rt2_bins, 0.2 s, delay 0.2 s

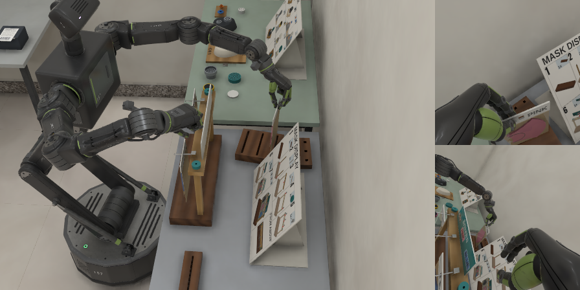R 543 -302 470, 17 30 -94, 47 81 34, 20, tips 15 29 125, 24 64 126, 7 64 125, -10 40 66, -22 39 60. L 732 140 230, 0 -31 -95, -100 -1 0, 0, tips 15 -39 124, 23 -52 126, 6 -53 125, -10 -42 56, -22 -42 51. Base. Camera 943 -1341 1508, -21 68 -71, 96 26 -4

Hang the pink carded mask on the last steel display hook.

0 128 128 128 128 128 128 201 128 128 128 128 128 128 128 128 128 128 128 128 128 128 128 113 121 158 128 128 130 255 128 128 128 128 128 128 128 128 128 128 128 128 128 128 128 128 128 128
